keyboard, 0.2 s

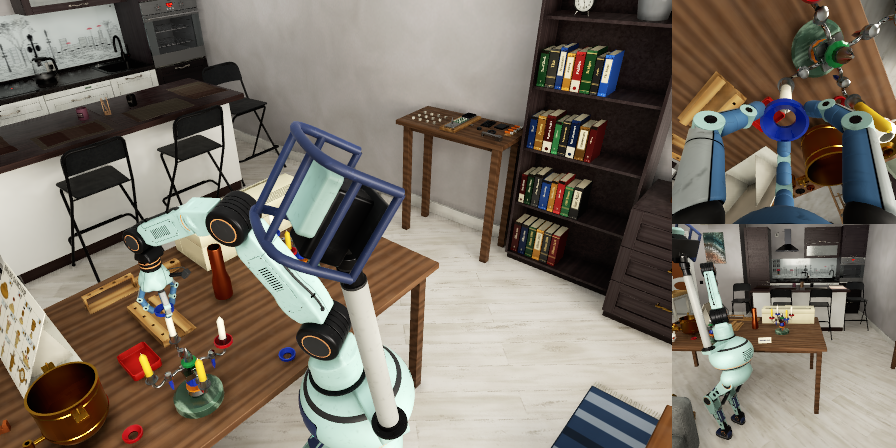R -563 941 1117, 1 100 -1, -42 -1 -91, 51, tips 0 -32 146, 29 17 146, -29 17 146. Base. Camera 1230, -3 52 85, 100 6 0

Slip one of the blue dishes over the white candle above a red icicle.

> d4 f17 x15
